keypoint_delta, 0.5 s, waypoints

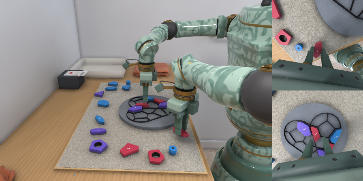R 38 379 771, -1 100 0, 4 0 100, 30. L 146 394 555, 0 100 -1, 71 0 71, 23. Base. Camera 454, 0 41 91, 100 1 0

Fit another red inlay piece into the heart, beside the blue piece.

R463479580504499487499499509 L474464605474501490524500512 B500500500
